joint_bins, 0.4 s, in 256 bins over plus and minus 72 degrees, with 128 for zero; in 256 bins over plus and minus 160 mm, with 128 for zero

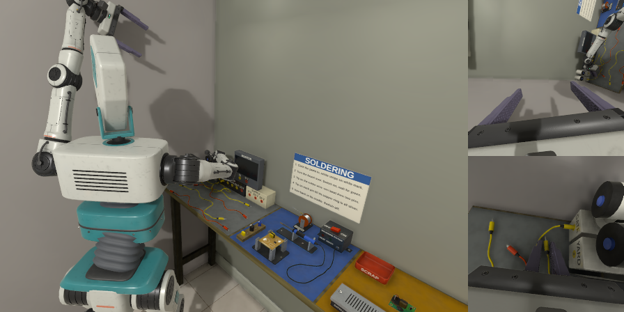R joints 67 28 -67 47 -92 53 -36, 711 -199 819, 42 41 -81, 70 -71 0, 21. L joints 157 -7 100 7 121 99 -90, 452 41 1617, 62 -64 -45, -51 10 -85, 128. Torso joints 348. Base. Camera -722 -426 1516, 94 2 -34, 4 -100 4

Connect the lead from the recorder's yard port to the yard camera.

128 128 128 128 128 128 128 0 128 128 128 128 128 128 128 255 128 128 128 128
